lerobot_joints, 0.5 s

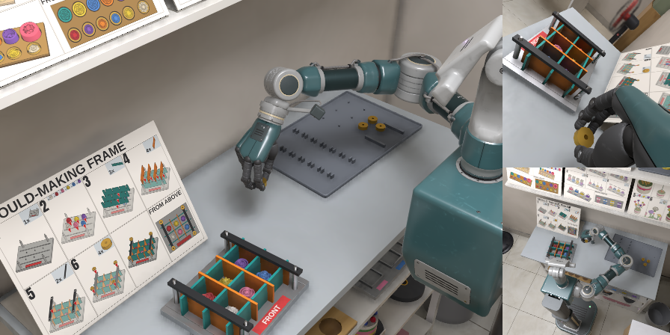R joints 86 34 -82 94 110 -67 -40, 508 20 135, -1 -1 -100, -9 100 -1, 17, tips 12 30 124, 26 60 124, 5 64 125, -10 43 55, -22 42 51. Torso joints 669. Base. Camera -220 868 1034, 53 -59 -61, -75 -66 -1
{"j1.pos": 86.0, "j2.pos": 34.3, "j3.pos": -82.2, "j4.pos": 93.8, "j5.pos": 109.8, "j6.pos": -67.0, "j7.pos": -39.6, "grip.pos": 18, "thumb_x.pos": 11.6, "thumb_y.pos": 30.2, "thumb_z.pos": 123.7, "index_x.pos": 25.6, "index_y.pos": 60.4, "index_z.pos": 124.5, "middle_x.pos": 5.0, "middle_y.pos": 64.3, "middle_z.pos": 124.8, "ring_x.pos": -9.9, "ring_y.pos": 42.9, "ring_z.pos": 55.5, "little_x.pos": -22.0, "little_y.pos": 41.9, "little_z.pos": 50.9, "t1.pos": 669.3, "forward.pos": 0.0, "left.pos": 0.0, "turn_left.pos": 0.0}

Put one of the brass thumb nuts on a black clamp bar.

{"j1.pos": 87.1, "j2.pos": 12.8, "j3.pos": -82.6, "j4.pos": 81.2, "j5.pos": 109.7, "j6.pos": -67.2, "j7.pos": -40.1, "grip.pos": 3, "thumb_x.pos": 18.6, "thumb_y.pos": 66.2, "thumb_z.pos": 106.7, "index_x.pos": 20.6, "index_y.pos": 43.3, "index_z.pos": 117.5, "middle_x.pos": 4.9, "middle_y.pos": 45.4, "middle_z.pos": 115.8, "ring_x.pos": -10.0, "ring_y.pos": 43.1, "ring_z.pos": 55.2, "little_x.pos": -21.3, "little_y.pos": 41.0, "little_z.pos": 51.7, "t1.pos": 666.9, "forward.pos": -0.2, "left.pos": -0.2, "turn_left.pos": 0.0}
